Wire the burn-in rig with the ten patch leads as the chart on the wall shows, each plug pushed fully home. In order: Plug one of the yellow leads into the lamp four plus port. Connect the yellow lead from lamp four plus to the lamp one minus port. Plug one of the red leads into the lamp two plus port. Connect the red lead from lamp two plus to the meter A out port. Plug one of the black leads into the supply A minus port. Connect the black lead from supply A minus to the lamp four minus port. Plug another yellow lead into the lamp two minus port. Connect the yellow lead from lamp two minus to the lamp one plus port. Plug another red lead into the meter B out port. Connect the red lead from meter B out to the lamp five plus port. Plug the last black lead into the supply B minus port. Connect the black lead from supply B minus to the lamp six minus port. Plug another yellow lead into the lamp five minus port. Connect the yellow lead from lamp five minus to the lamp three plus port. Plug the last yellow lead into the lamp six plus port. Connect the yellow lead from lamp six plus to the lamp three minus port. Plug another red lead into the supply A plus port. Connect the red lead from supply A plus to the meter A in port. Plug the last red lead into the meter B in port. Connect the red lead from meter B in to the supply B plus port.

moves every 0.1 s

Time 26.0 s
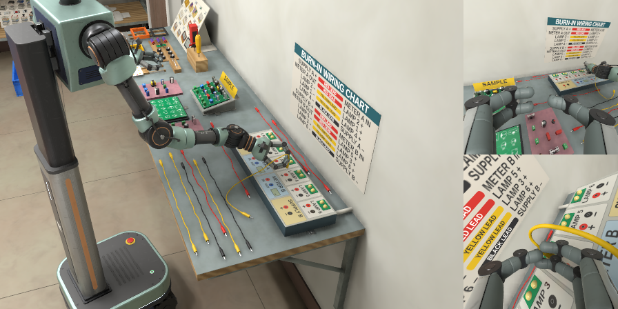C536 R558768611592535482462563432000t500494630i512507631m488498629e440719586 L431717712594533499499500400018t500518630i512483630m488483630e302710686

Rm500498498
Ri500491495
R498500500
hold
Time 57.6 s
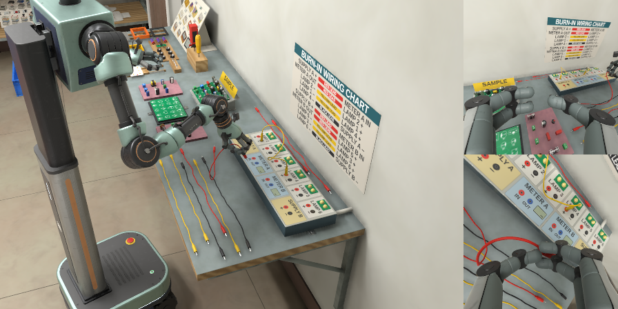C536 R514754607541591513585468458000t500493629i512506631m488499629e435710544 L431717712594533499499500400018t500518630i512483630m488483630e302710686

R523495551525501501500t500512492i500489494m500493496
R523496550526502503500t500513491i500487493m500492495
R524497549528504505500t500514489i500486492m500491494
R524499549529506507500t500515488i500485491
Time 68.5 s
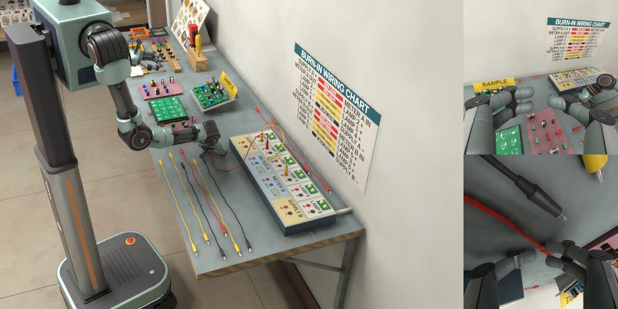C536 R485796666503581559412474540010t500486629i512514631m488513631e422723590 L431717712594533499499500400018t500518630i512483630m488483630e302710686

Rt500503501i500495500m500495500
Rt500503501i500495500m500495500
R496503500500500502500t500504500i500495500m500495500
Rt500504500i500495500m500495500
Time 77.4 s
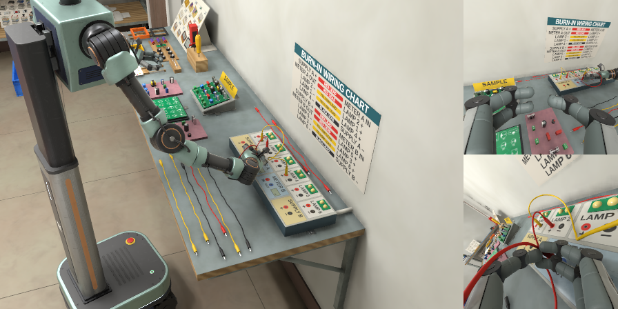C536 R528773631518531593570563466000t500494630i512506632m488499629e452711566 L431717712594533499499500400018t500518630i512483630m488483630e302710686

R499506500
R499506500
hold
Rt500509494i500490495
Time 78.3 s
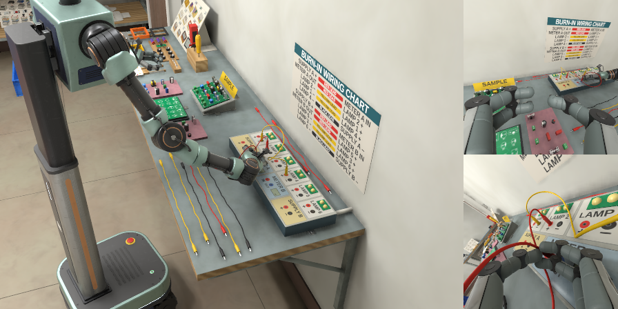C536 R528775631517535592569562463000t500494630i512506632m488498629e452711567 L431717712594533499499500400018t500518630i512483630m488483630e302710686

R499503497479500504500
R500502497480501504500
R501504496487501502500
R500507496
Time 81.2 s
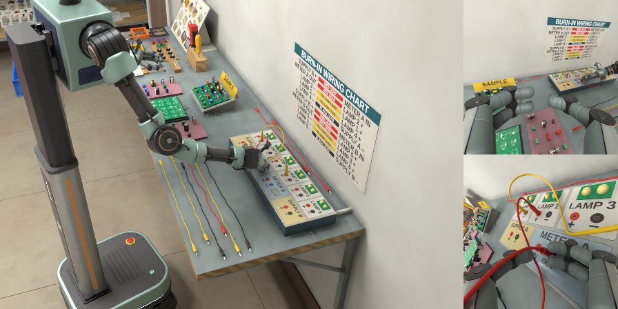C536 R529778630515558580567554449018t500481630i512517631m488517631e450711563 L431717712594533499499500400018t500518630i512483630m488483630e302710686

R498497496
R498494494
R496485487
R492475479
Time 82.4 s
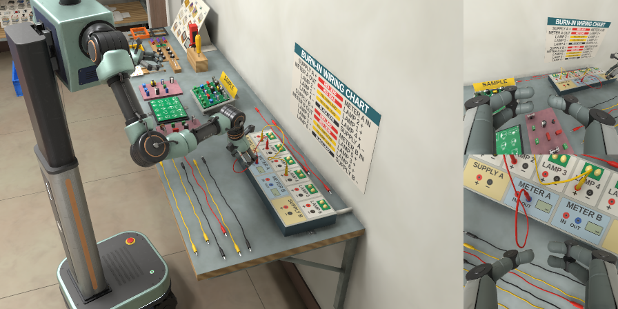C536 R514762602517596524573504432018t500482629i512517630m488517631e442703539 L431717712594533499499500400018t500518630i512483630m488483630e302710686

R493506455459495502500
R493509448460494504500t500500501
R495513442465492506500
R498516440471491508500
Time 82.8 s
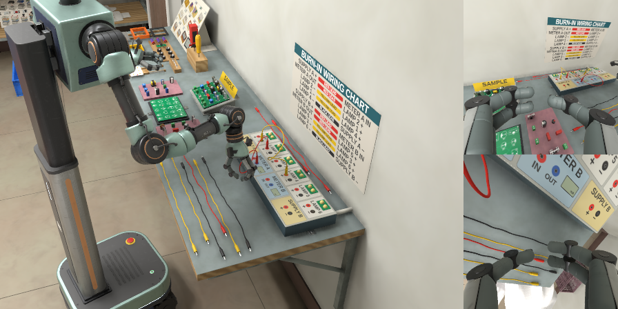C536 R512767577513594468580471447017t500482630i512517630m488517631e440711549 L431717712594533499499500400018t500518630i512483630m488483630e302710686

R501517439477489508500
R502518438482488507500
R503520439487488507500
R505522441489488506500
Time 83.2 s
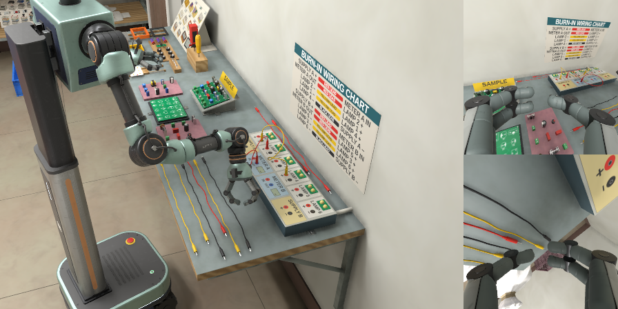C536 R514774551510585448590470469017t500482630i512517630m488517631e440708544 L431717712594533499499500400018t500518630i512483630m488483630e302710686

R505526446491488505500
R505528455494489504500
R503528469497492502500
R502526480498495500500
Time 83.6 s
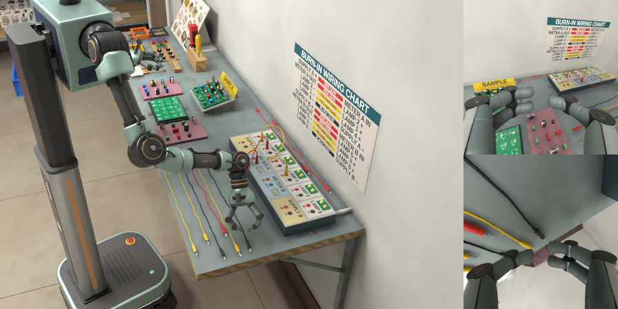C536 R516786534514581443595473484017t500482630i512517630m488517631e440706542 L431717712594533499499500400018t500518630i512483630m488483630e302710686

R500518492
R499509498
hold
hold
hold
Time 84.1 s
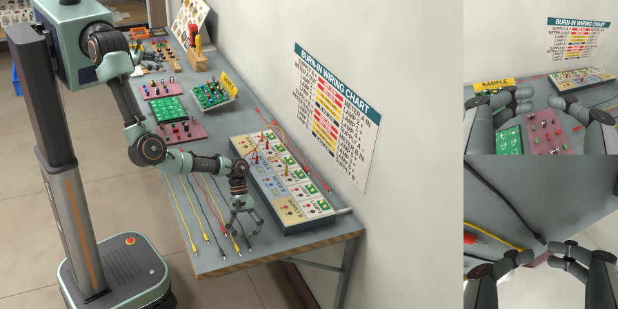C536 R516790533515581443595472485017t500482630i512517630m488517631e439708544 L431717712594533499499500400018t500518630i512483630m488483630e302710686

hold
R500506499
R500514499
R500515500500499501500
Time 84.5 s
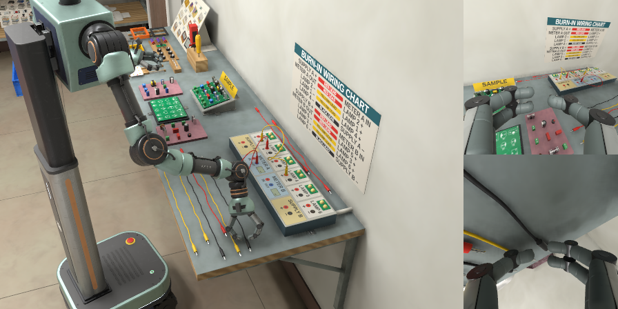C536 R516794532514581443595472485017t500482630i512517630m488517631e440709546 L431717712594533499499500400018t500518630i512483630m488483630e302710686

R499511500
R499507500
R498505500
R499504500501500499500t500499500
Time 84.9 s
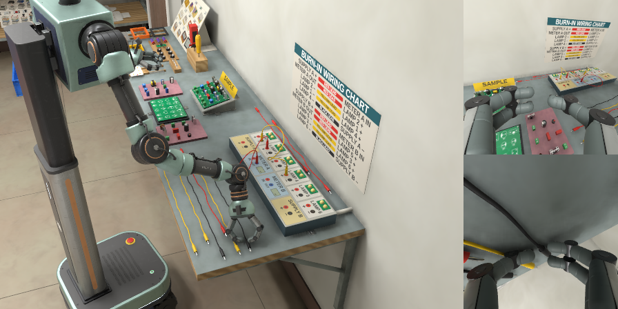C536 R516796532514581443595473486016t500484629i512517630m488517631e441710549 L431717712594533499499500400018t500518630i512483630m488483630e302710686

Rt500503500i500496500m500496500
Rt500504501i500495500m500495500
Rt500504501i500495500m500495500
Rt500504501i500495500m500495500
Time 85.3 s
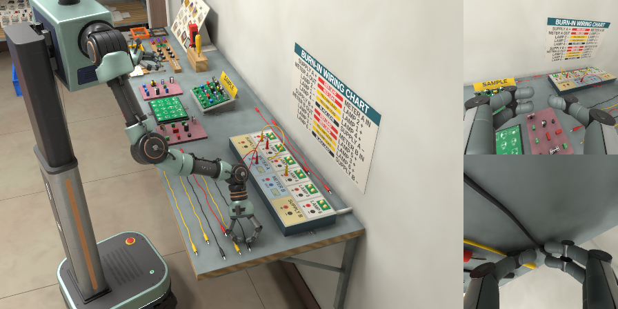C536 R516796532514581444595474486009t500486629i512513631m488512631e441710548 L431717712594533499499500400018t500518630i512483630m488483630e302710686

Rt500504500i500495500m500495500
Rt500504500i500495500m500495500
Rt500504500i500495500m500495500
Rt500504500i500495500m500495500
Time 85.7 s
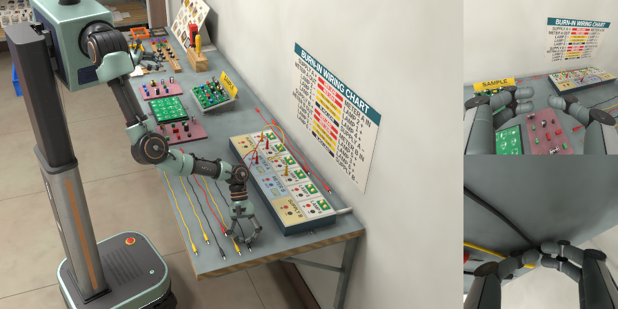C536 R516796532515581444595473486000t500490630i512508630m488506631e441710548 L431717712594533499499500400018t500518630i512483630m488483630e302710686

Rt500499500i500500501m500495500
Rm500495500
Rt500504497i500498499m500498498
Rt500510494i500493497m500495495
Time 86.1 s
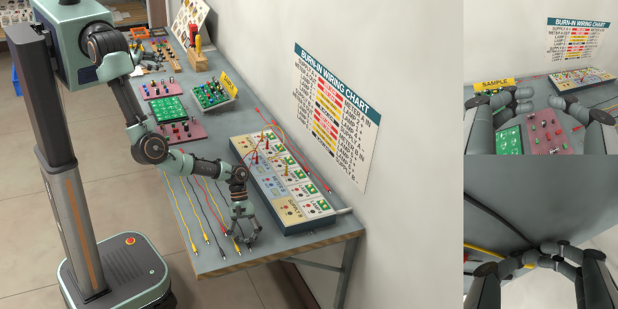C536 R516796532515581444595472486000t500490629i512508630m488502631e441710548 L431717712594533499499500400018t500518630i512483630m488483630e302710686

Rt500515490i500489494m500491493
Rt500515489i500487493m500491493
Rt500513491i500487493m500492495
R498496501
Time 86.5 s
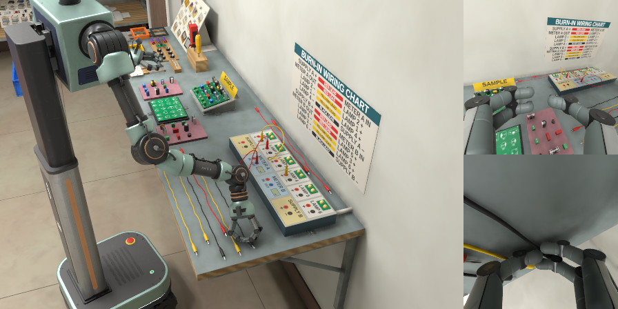C536 R517796532515581444595472486000t500494628i512508629m488499627e441710548 L431717712594533499499500400018t500518630i512483630m488483630e302710686

R498490501
R499482500t500512492i500488494m500493496
R499478499t500509494i500491496m500496498
R499478499t500505497i500493498m500499500
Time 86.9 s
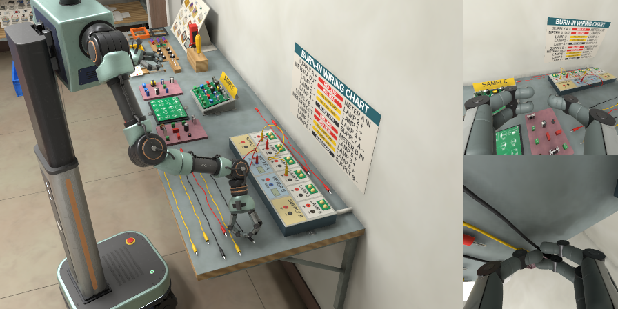C536 R516790532515581444595472486000t500494628i512507630m488499628e440708544 L431717712594533499499500400018t500518630i512483630m488483630e302710686

R499482500
R499489500m500498499
Rt500506496
hold
hold
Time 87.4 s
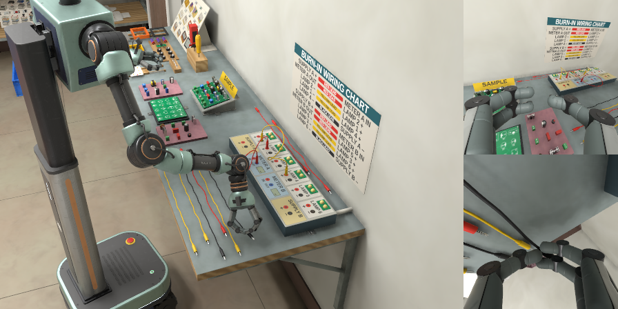C536 R516786532515581444595473486000t500493629i512507631m488500629e439706541 L431717712594533499499500400018t500518630i512483630m488483630e302710686

R499487504
R498475510
R497467522
R496466534502501499500t500507495i500492496m500496498
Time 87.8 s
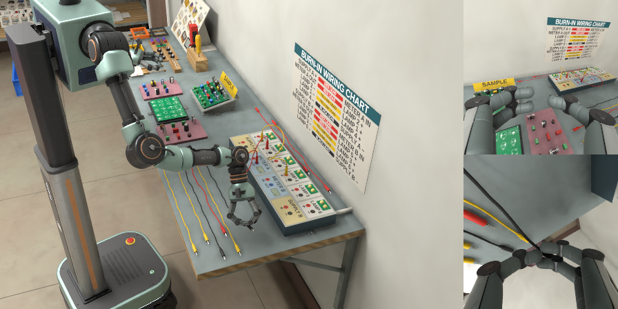C536 R516778537515581444595472486000t500493629i512507631m488500629e439704538 L431717712594533499499500400018t500518630i512483630m488483630e302710686

R495467544508503498500t500509494i500491495m500495497
R495470549514506496500t500510493i500490494m500494496
R494474552518507494500t500512491i500488493m500493495
R495477552520506494500t500513490i500487492m500492494
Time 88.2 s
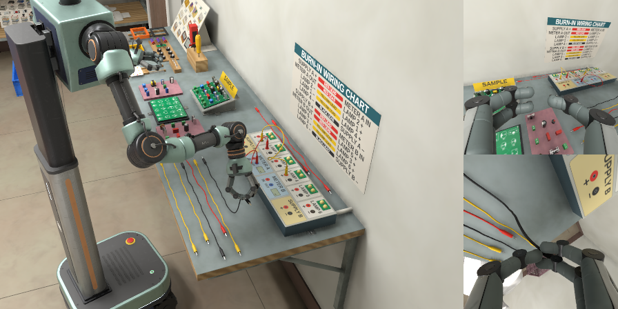C536 R514766557517589457592470475000t500494629i512507630m488499628e441702536 L431717712594533499499500400018t500518630i512483630m488483630e302710686

R495479554522506494500t500514489i500486492m500491494
R495481555523507494500
R495484555523507494500t500514489
R496485555524506494500
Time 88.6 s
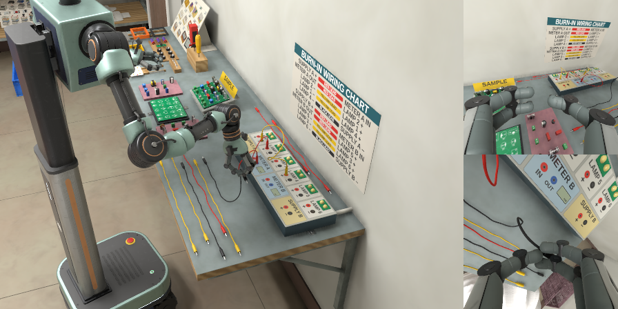C536 R513758580523596484586472458000t500494629i512507630m488498628e442701535 L431717712594533499499500400018t500518630i512483630m488483630e302710686

R496487556525506495500
R496488555526506495500t500513490m500493495
R497490556527506495500t500514489m500492494
R497491556528506496500
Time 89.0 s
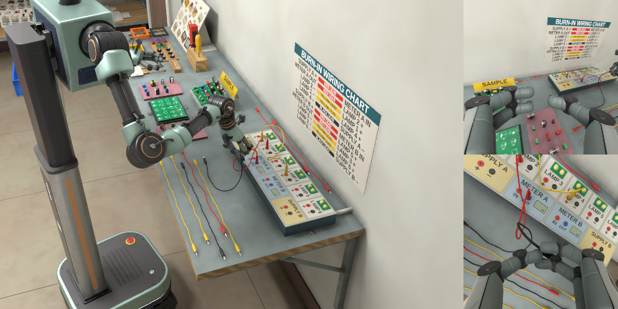C536 R512754601529595512581482444000t500494629i512507630m488498628e440703537 L431717712594533499499500400018t500518630i512483630m488483630e302710686

R498493557529506497500
R499495555529506498500
R501498556531507500500
R502500556532508501500
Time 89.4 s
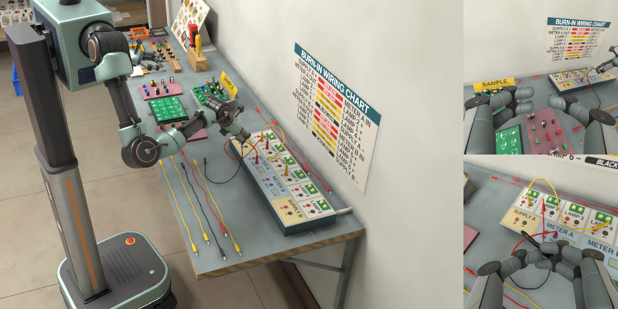C536 R513751629536579550574509433000t500494629i512507630m488498628e433711546 L431717712594533499499500400018t500518630i512483630m488483630e302710686

R504504554532509503500
R505509551533511505500
R507515544532512506500
R508521537529512507500
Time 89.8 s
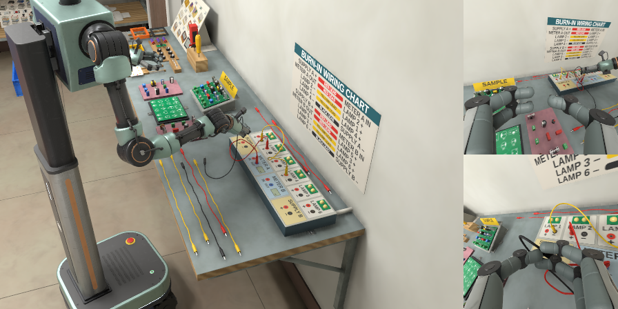C536 R515754650541552575562544435000t500494629i512507630m488498628e426719561 L431717712594533499499500400018t500518630i512483630m488483630e302710686

R508529527523511506500
R508532517515508504500
R505530508507504502500
R502524503t500513490m500493495
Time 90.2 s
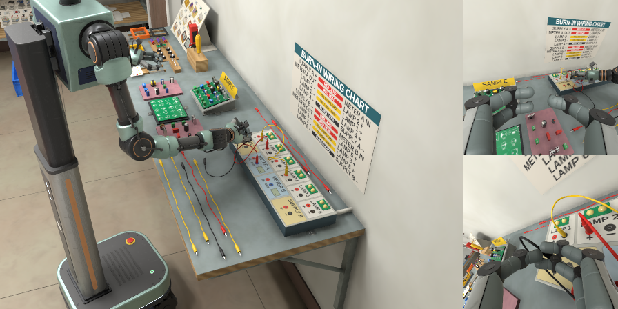C536 R519764659547536580551563442000t500494629i512507630m488498628e426722573 L431717712594533499499500400018t500518630i512483630m488483630e302710686

R500513499t500510493i500489495m500495497
R499504499t500507496i500492497m500498499
hold
hold
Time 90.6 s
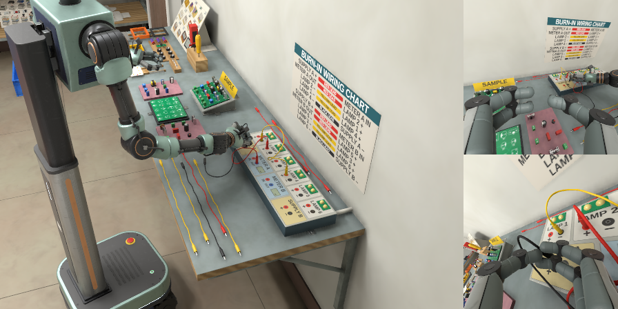C536 R519769659548536580551563442000t500494630i512507631m488499629e427722574 L431717712594533499499500400018t500518630i512483630m488483630e302710686

Ri500492496
hold
hold
R499502501502499495500
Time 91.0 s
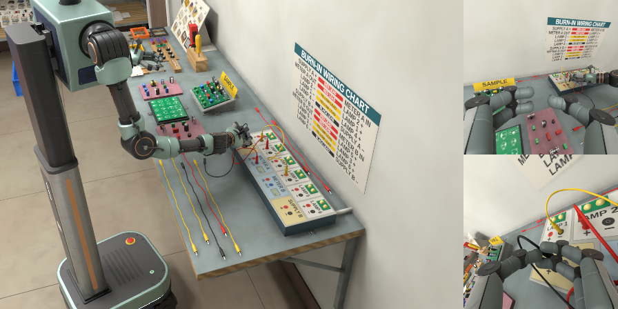C536 R519769659547536580551563442000t500494630i512507631m488499629e427722574 L431717712594533499499500400018t500518630i512483630m488483630e302710686

R499505502503498491500
R500507501502499493500
R500506500
R499506499
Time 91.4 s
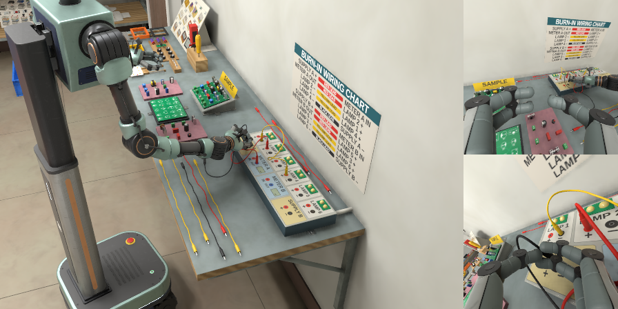C536 R519772660549530582557560444000t500494630i512507631m488499629e428722577 L431717712594533499499500400018t500518630i512483630m488483630e302710686

R499506499
R499506499
R499506499
R499505499t500509494i500491495m500496498
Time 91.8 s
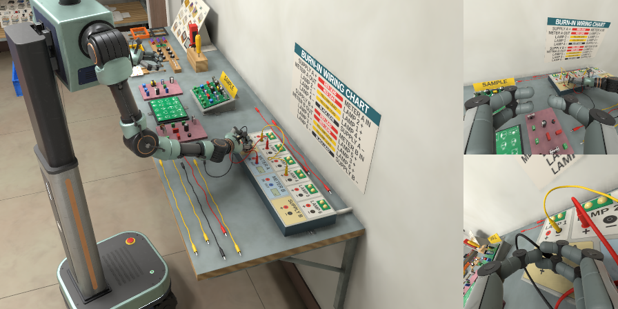C536 R519774660549530582557560444000t500493630i512507631m488499629e428722578 L431717712594533499499500400018t500518630i512483630m488483630e302710686

Rt500511493i500489494m500494497
Rt500512491i500488493m500493496
Rt500514490i500487492m500492495
Rt500516487i500485490m500491493
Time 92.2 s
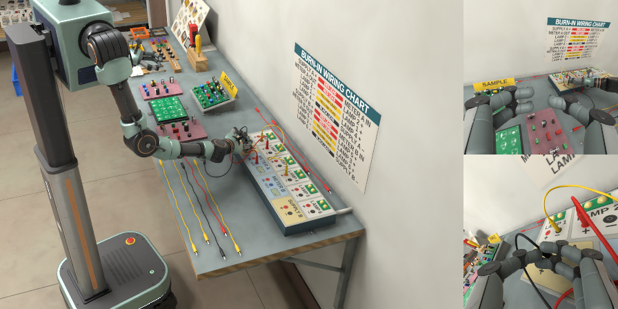C536 R519775660549530582557560444000t500493630i512507631m488498629e429722578 L431717712594533499499500400018t500518630i512483630m488483630e302710686

R499502500495500503500m500491493
R499502500491500506500
R499502499488500507500
R499502498487500508500
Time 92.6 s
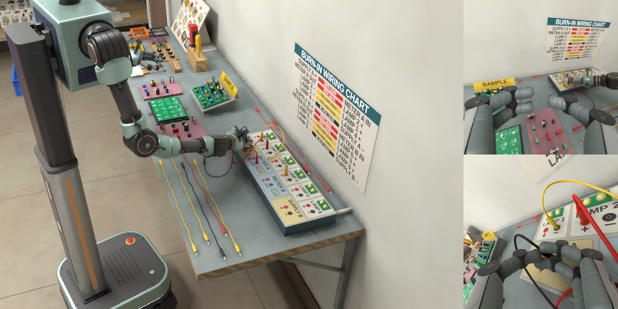C536 R519775661547539579555558439000t500494630i512506631m488498629e428722578 L431717712594533499499500400018t500518630i512483630m488483630e302710686

R499503497485500509500
R499505495486500508500
R500508494491501505500
R500510495
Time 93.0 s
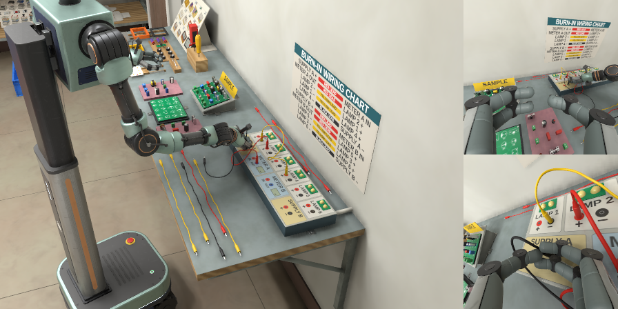C536 R519776660542558570548551429000t500494630i512506631m488498629e429721579 L431717712594533499499500400018t500518630i512483630m488483630e302710686

R499511495499500501500
R499514495
R499516495
R499516496
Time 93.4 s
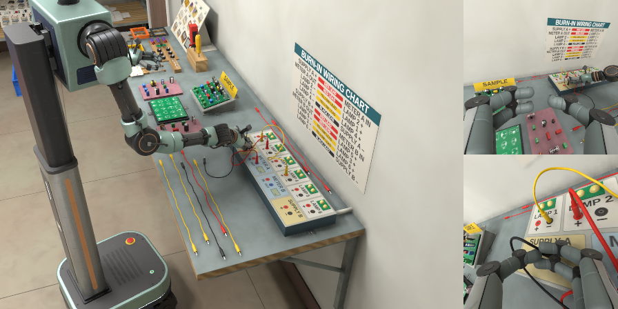C536 R519777660542557571549551429000t500493629i512505630m488497628e430721579 L430717712595533499499500400018t500518630i512483630m488483630e302710686

R499516495
hold
hold
R500504498499500501500
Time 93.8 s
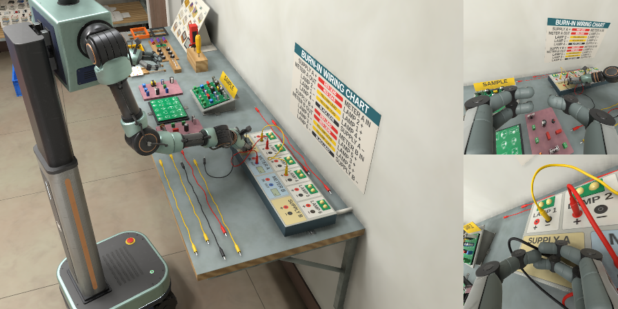C536 R519778659542557570548551429000t500492629i512505630m488497628e430721579 L430717712595533499499500400018t500518630i512483630m488483630e302710686

R499499499500500500500t500517489i500487493
R500498500t500511492i500493495m500499497
R500498499t500499498i500503499m500511501
Rt500490501i500510500m500515501
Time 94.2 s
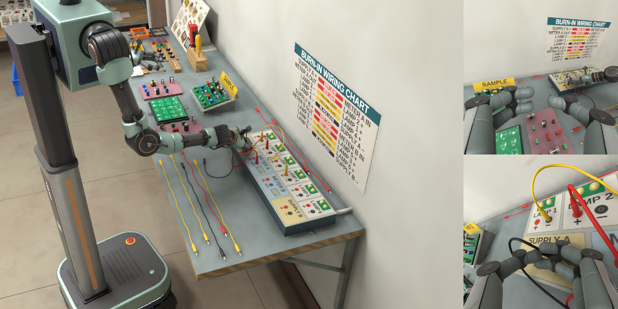C536 R519778660542557571548552429000t500493629i512507630m488499628e429722579 L431717712594533499499500400018t500518630i512483630m488483630e302710686

Rt500488502i500511501
Rt500488502i500510501m500513502
Rt500495500i500505501m500508502
Rt500499499i500501500
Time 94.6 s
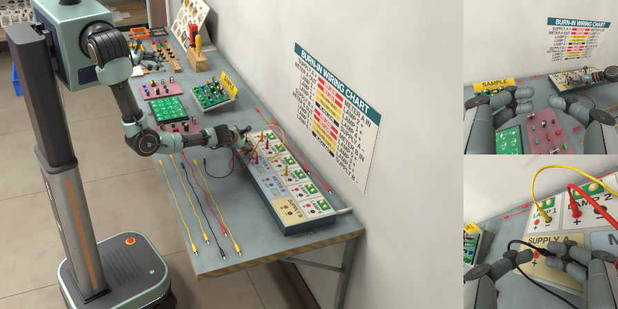C536 R519778659542557570548551429018t500481630i512518631m488515630e429722579 L431717712594533499499500400018t500518630i512483630m488483630e302710686

Rt500501499m500503501
Rm500501500
Rt500501500
hold
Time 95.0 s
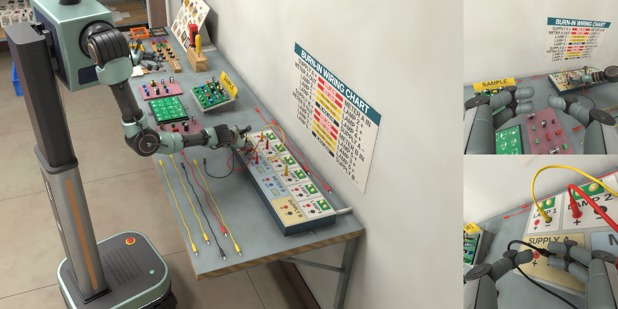C536 R519778659542557570548551429018t500482629i512517631m488517631e429721579 L431717712594533499499500400018t500518630i512483630m488483630e302710686

R498499499
R498499498
R498499498
R498497496
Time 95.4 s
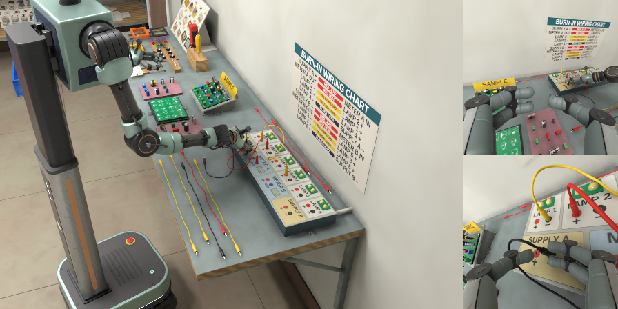C536 R519778659542557570548551429018t500482629i512517631m488517631e429722578 L431717712594533499499500400018t500518630i512483630m488483630e302710686

R496494494
R493485489
R490474484500499499500
R486465481497495495500
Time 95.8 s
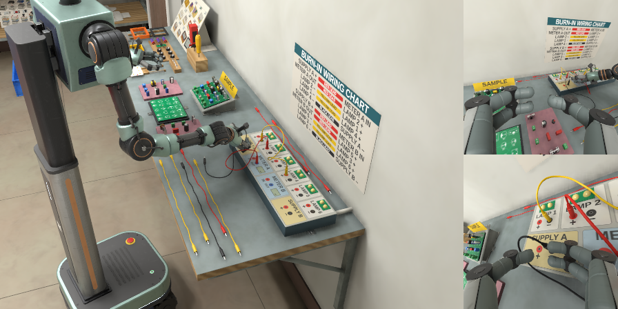C536 R516772655542557570549551429018t500482629i512517631m488517631e426722572 L431717712594533499499500400018t500518630i512483630m488483630e302710686

R483463482493489490500
R483471487488481483500
R483482493484475478500
R484491497483472475500
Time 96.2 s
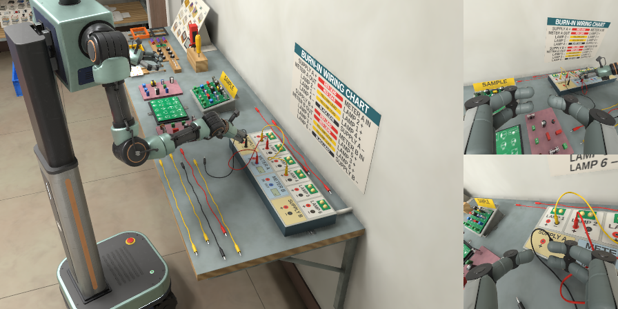C536 R508760649537561570578521441018t500482629i512517631m488517631e423720562 L431717712594533499499500400018t500518630i512483630m488483630e302710686

R484494498483470474500
R484497498484470474500
R485499498485470475500
R485501499486469475500
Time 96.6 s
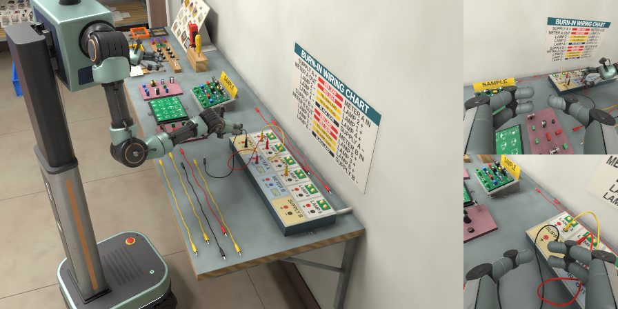C536 R502759649530565570595479479018t500482629i512517631m488517631e421720560 L431717712594533499499500400018t500518630i512483630m488483630e302710686

R486503499486469475500
R486504499487468475500
R486505499487468475500
R486506499488467474500
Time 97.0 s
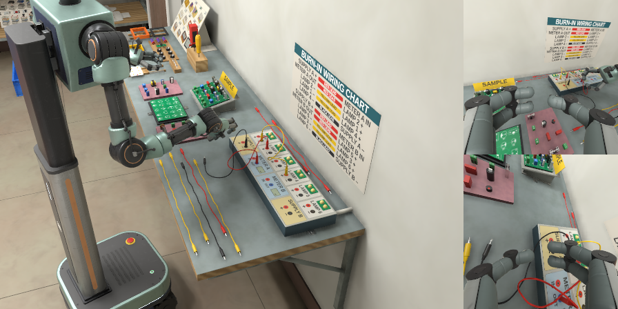C536 R496762649522569569580447528018t500482629i512517631m488517631e420720560 L431717712594533499499500400018t500518630i512483630m488483630e302710686

R486507499489467475500
R485509499490467476500
R486510499490467475500
R486511498491466475500
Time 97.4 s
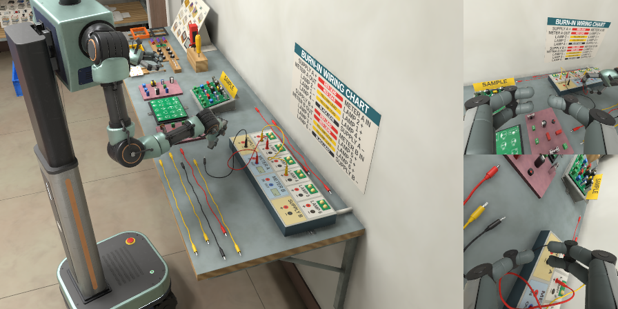C536 R491766648515573567534433566018t500482629i512517631m488517631e419720562 L431717712594533499499500400018t500518630i512483630m488483630e302710686

R486511498492466476500
R486513498493466477500
R486514497493466477500
R487515497494465477500
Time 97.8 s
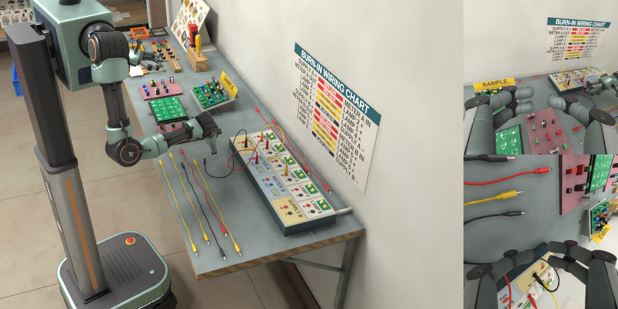C536 R485772647507576564476439575018t500482629i512517631m488517631e417721563 L431717712594533499499500400018t500518630i512483630m488483630e302710686

R487517497495464477500
R487518497496465478500
R486520497496465478500
R487521496497467480500
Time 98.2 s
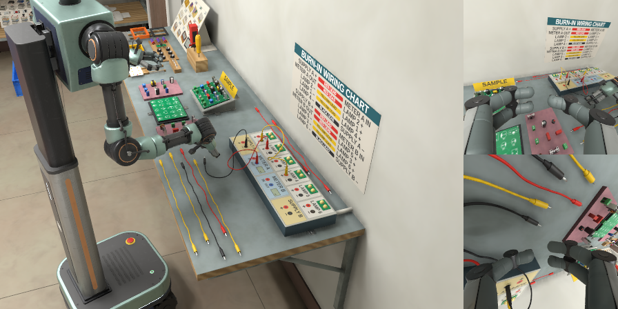C536 R479780646500579561426459553018t500482629i512517631m488517631e415721566 L431717712594533499499500400018t500518630i512483630m488483630e302710686

R490520496498472484500
R493521498499480489500
R495521499499488493500
R498514499
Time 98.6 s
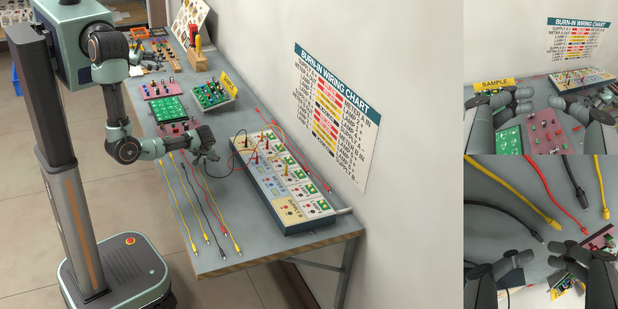C536 R476789645495581559410472532018t500482629i512517631m488517631e415722568 L431717712594533499499500400018t500518630i512483630m488483630e302710686

hold
hold
hold
R499499500
R499500500
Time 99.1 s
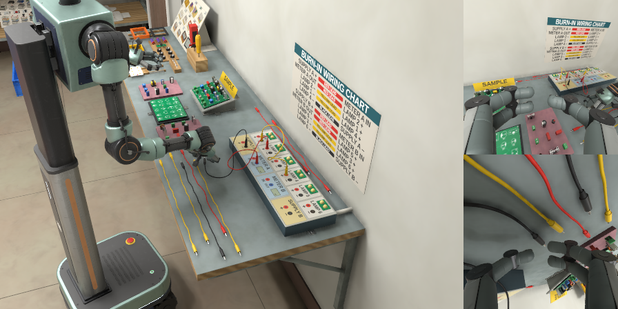C536 R477790645496581559410472532018t500482629i512517631m488517631e415722569 L431717712594533499499500400018t500518630i512483630m488483630e302710686

R501508500
R503515501500499499500
R502515501
R500512500
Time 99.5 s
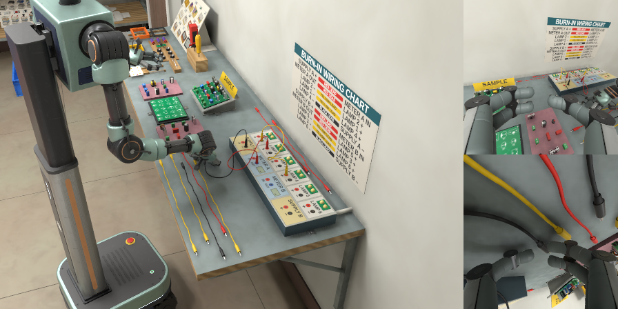C536 R477795646496581559409473531018t500482629i512517631m488517631e416722571 L431717712594533499499500400018t500518630i512483630m488483630e302710686

R499508499
R500505499
R499504499
Rt500503501i500496500m500496500
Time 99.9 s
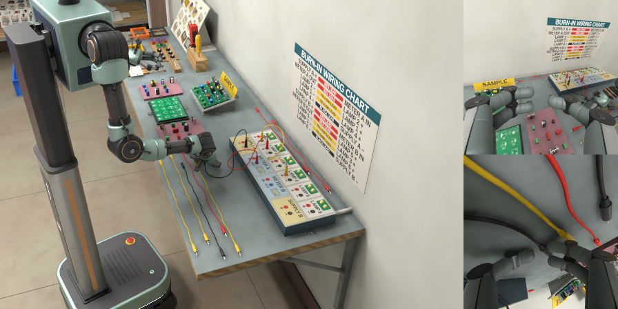C536 R478796646497581559409474531016t500483628i512517631m488517631e417722571 L431717712594533499499500400018t500518630i512483630m488483630e302710686

Rt500504501i500495500m500495500
Ri500495500m500495500
Rt500504501i500495500m500495500
R496503500500500502500i500495500m500495500
